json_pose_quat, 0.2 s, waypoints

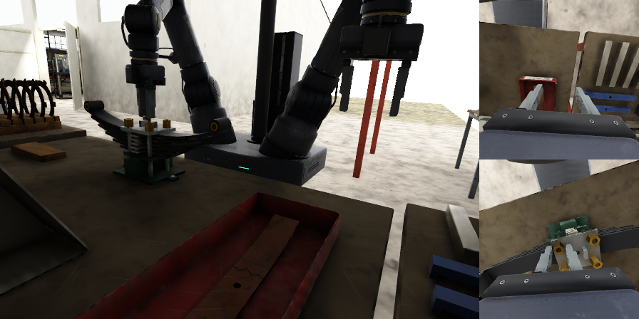R 392 -121 154, -1 0 -100, 17 99 0, 27. L 392 415 222, 0 0 -100, -1 100 0, 66. Base. Camera 914 484 258, -82 -49 -28, -53 85 5
{"right": {"position": [0.392, -0.121, 0.154], "rotation": [0.003, -0.083, -0.997, 0.001], "gripper": 0.027}, "left": {"position": [0.392, 0.415, 0.222], "rotation": [0.000, -0.005, 1.000, -0.001], "gripper": 0.066}, "base": [0.000, 0.000, 0.000]}

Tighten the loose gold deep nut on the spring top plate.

{"right": {"position": [0.391, -0.122, 0.153], "rotation": [0.004, 0.190, -0.982, 0.002]}, "left": {"position": [0.392, 0.414, 0.222]}, "base": [0.000, 0.000, -0.001]}
